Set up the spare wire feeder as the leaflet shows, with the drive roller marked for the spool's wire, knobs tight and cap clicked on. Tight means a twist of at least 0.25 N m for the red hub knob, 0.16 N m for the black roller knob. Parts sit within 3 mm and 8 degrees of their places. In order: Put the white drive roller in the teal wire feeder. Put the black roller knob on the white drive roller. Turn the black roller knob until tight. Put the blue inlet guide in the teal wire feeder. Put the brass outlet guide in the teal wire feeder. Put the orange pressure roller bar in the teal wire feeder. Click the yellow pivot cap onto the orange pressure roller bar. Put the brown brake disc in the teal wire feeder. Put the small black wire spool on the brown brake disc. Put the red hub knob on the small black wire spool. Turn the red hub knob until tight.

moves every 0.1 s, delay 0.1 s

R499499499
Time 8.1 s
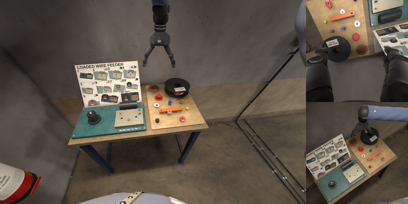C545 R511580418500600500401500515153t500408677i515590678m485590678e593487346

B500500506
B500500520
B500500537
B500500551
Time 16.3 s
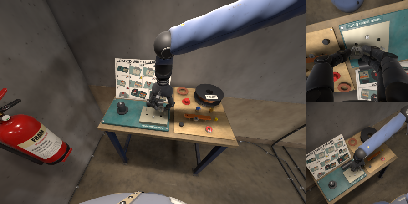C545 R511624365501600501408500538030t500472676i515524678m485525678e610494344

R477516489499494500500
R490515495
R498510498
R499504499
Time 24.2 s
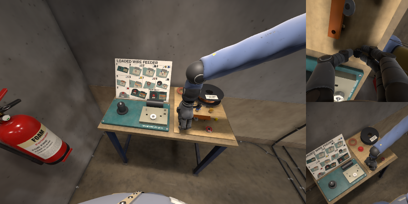C545 R546647352500600500512500401019t500478677i515520678m485519679e633500334

Rt500503499i500498499m500497499
Rt500508497i500495498m500493497
Rt500513495i500492496m500490496
hold
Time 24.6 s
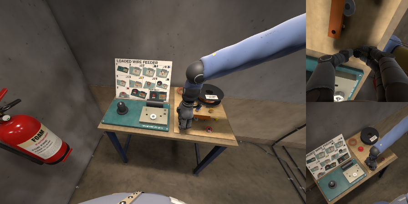C545 R546647352500600500512500401017t500479677i515519678m485518678e633500334

Rt500512496i500491497m500490497
Rt500512496
Ri500493498m500488496
Rt500512495
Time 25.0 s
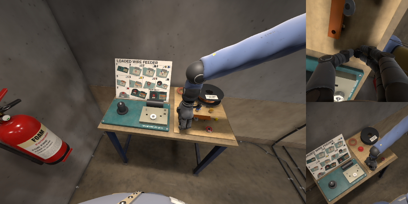C545 R546647352500600500512500401015t500480676i515517678m485519679e633500334

hold
R499497500t500513495i500492497
R498490500500497500500
R496481500500492500500e499486493
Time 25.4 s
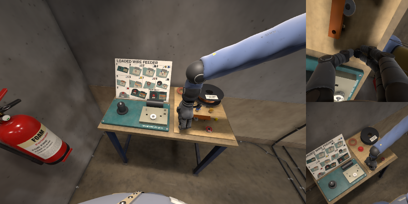C545 R546646352500600500513500401015t500480676i515517678m485518678e633500334

R489475501500478500500e493480494
R480474502500463500500e485479498
R471478505500454500500e476481505
R465482507500451500500e470483509
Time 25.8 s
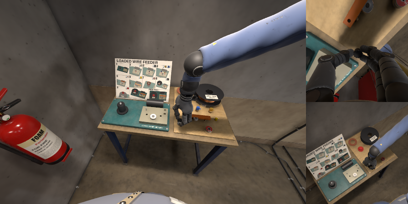C545 R540636354500600500550500414015t500480676i515517678m485518678e629492332

R463486507500450500500e467486511
R462488506500449500500e466487511
R462488506500449500500e466487510
R462488506500450501500e465487508
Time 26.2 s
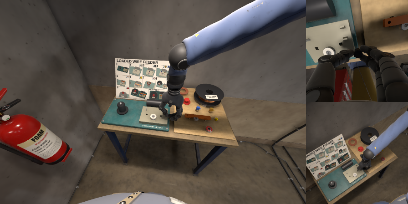C545 R525631357500600500596500471015t500480676i515517678m485518678e614484337

R462488507500450501500e465487506
R462489507500451501500e465489506
R466494506500456500500e468493506
R472499504500463500500e472498507
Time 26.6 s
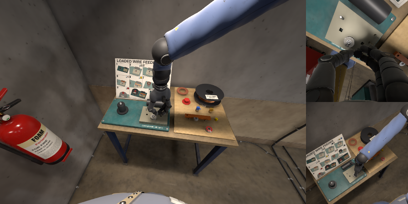C545 R509626360500600500590500543015t500480676i515517678m485518678e598478340

R481505503500478501500e482503507
R489509501500491501500
R496509500
R498505500
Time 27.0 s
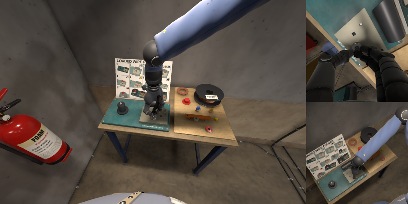C545 R503629361500600499575500566015t500480676i515517678m485518678e589478342

R499501499
hold
R499499499m500487495
hold
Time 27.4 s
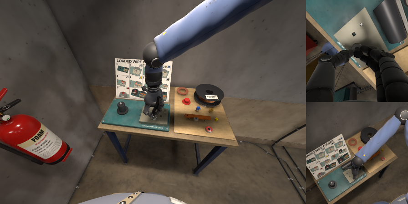C545 R502630361500600500575501566015t500480676i515517678m485518678e588479343

hold
R499500499501500499500
R498501498502500498500
R497501498503500498500
R497501498503500498500
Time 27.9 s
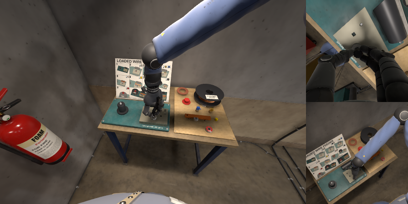C545 R502631361501600501575498566015t500480676i515517678m485518678e587479343

R498502498502500498500
R499503499
R499504499
R499504499
